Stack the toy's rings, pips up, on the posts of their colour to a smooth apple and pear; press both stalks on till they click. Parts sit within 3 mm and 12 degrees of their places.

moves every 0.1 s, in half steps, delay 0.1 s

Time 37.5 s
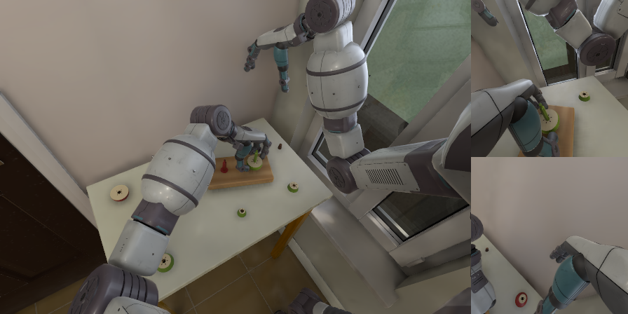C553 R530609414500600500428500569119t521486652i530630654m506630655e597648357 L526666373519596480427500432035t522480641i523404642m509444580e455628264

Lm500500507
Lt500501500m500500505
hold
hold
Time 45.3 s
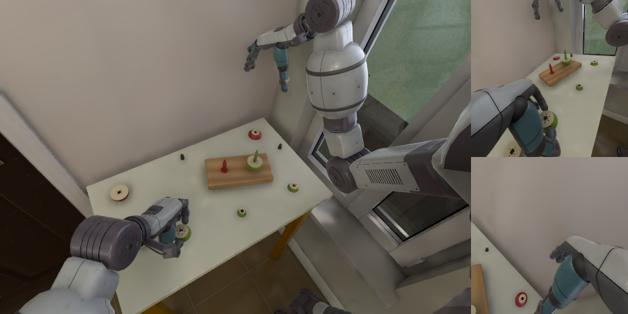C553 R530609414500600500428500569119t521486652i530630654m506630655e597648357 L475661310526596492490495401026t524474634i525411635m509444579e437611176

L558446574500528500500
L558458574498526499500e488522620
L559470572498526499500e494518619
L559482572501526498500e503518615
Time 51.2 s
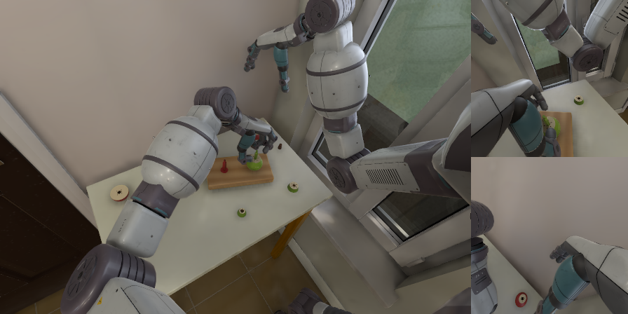C553 R530609414500600500428500569119t521486652i530630654m506630655e597648357 L527655372513596475420495440028t524475633i525408635m509446593e453622271

L553504476500486500500
L568518470500482500500
L577534466500478500500
L578546464500478500500
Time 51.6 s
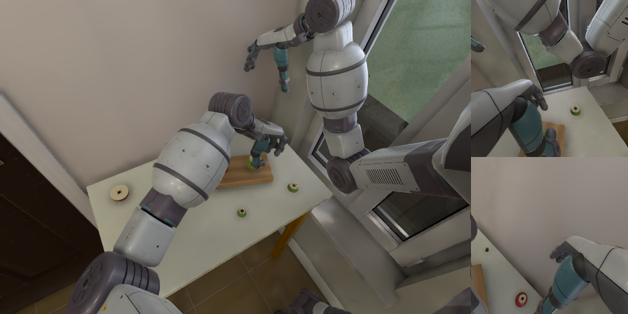C553 R530609414500600500428500569119t521486652i530630654m506630655e597648357 L538656367515596476427495432028t524475633i525408635m509446593e456626268

L576556463500480500500
L569556469500480500500
L554548474500484500500
L539536482502490501500
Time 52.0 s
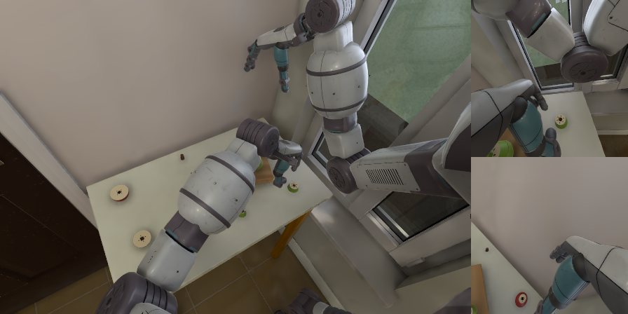C553 R530609414500600500428500569119t521486652i530630654m506630655e597648357 L554667360519596479439494421028t524475633i525408635m509446593e464637261

L524524490500494500500
L511512497
L503504499
hold
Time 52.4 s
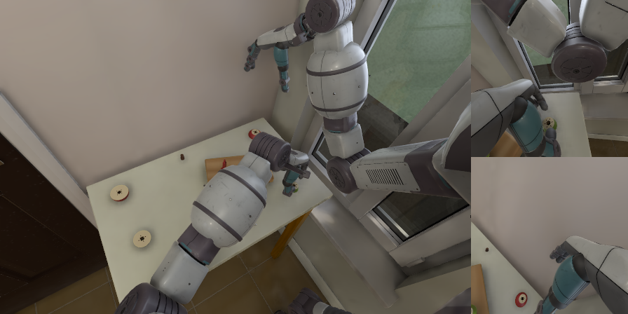C553 R530609414500600500428500569119t521486652i530630654m506630655e597648357 L560672358520596480443494418028t524475633i525408635m509446593e468641258

hold
L500502500t500496500i500503500
L500506500t500498500i500502500m500500499
L500516500t501493498i501507498m500500497
L500524500t500499500i500502500m499500500
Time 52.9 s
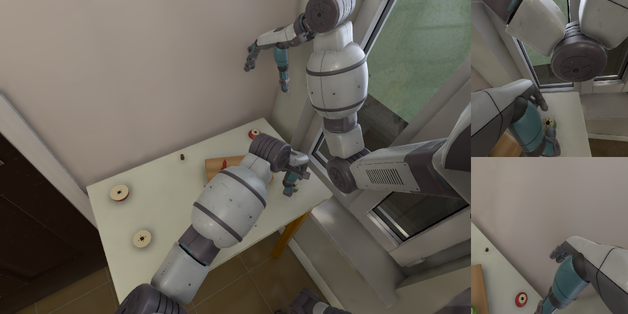C553 R530609414500600500428500569119t521486652i530630654m506630655e597648357 L560673358520596480443494418024t524473633i525410635m509446593e468641258

L500526500t500497499i500504499m500500499
L500524500t499501501i499498501m500500502
L500516500
L500510500i500498501m500500501
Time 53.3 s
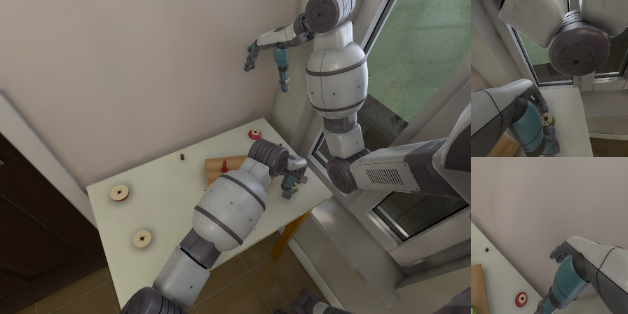C553 R530609414500600500428500569119t521486652i530630654m506630655e597648357 L560679358520596480443494418020t524470633i525413635m508446592e469642256

Lt500501500
hold
L500504500500500500500t500498500i500500501
Lt500495500i500504501
Lt500491500i500507501
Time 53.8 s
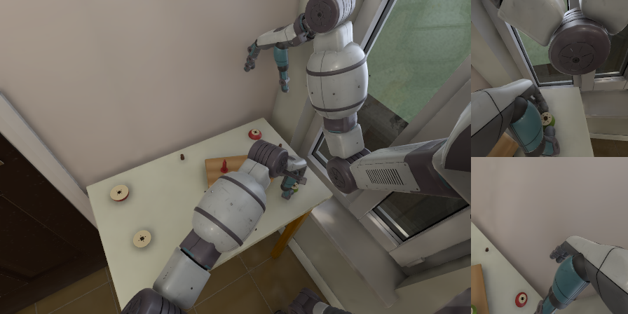C553 R530609414500600500428500569119t521486652i530630654m506630655e597648357 L560679358520596480443495418021t524471633i526414634m508446593e469643256

Lt500497500i499500501
Lt501496499i501503499m500500498
Lt501489495i502510495m500501496
Lt502483493i503517493
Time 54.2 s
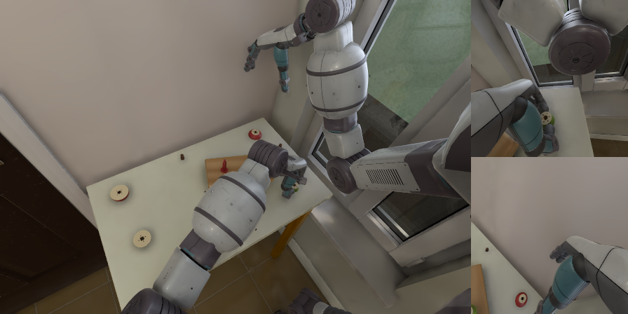C553 R530609414500600500428500569119t521486652i530630654m506630655e597648357 L560679358520596480443495418016t524467633i526416635m508446592e469643256

Lm500500496
Lt502482493i503518493m500500496
Lm500500496
Lm500500496
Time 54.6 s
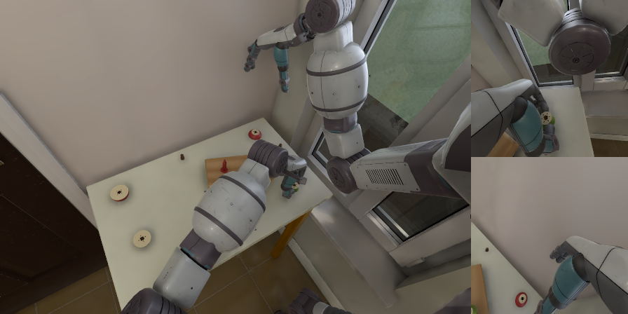C553 R530609414500600500428500569119t521486652i530630654m506630655e597648357 L560679358520596480443495418015t525467634i526416635m508446587e469643256

hold
Lt501482492m500500496
hold
L501502498m500500497
